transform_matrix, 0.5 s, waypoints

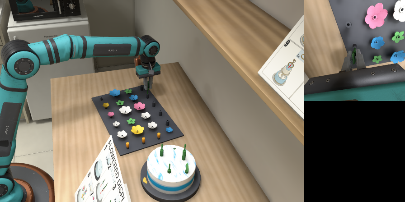R 762 340 77, 0 0 -100, -94 -33 0, 11. Camera 670 -948 982, 7 79 -61, 100 -8 1
matrix: 0.329 -0.944 -0.003 0.762 -0.944 -0.329 0.000 0.340 -0.001 0.002 -1.000 0.077; gripper: 0.011

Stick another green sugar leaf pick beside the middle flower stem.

matrix: 0.337 -0.942 0.000 0.777 -0.942 -0.337 -0.001 0.269 0.001 0.000 -1.000 0.147; gripper: 0.009
